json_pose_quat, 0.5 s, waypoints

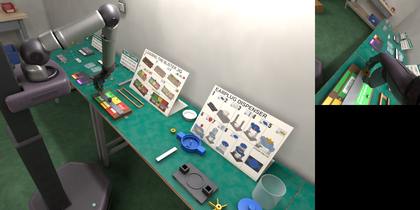R 398 169 864, 0 -1 -100, -9 100 -1, 20, tips 15 29 124, 23 64 125, 7 64 125, -10 43 56, -22 42 51. Base. Camera -114 -956 1683, 54 57 -62, 76 -65 5
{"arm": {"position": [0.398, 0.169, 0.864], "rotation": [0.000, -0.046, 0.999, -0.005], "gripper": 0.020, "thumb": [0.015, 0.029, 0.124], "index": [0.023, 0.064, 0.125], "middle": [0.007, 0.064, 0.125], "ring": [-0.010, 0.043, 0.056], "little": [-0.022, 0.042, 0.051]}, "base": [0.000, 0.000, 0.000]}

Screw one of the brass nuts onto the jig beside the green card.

{"arm": {"position": [0.398, 0.169, 0.860], "gripper": 0.005, "thumb": [0.017, 0.048, 0.118], "index": [0.021, 0.052, 0.122], "middle": [0.007, 0.056, 0.122], "little": [-0.021, 0.042, 0.051]}}
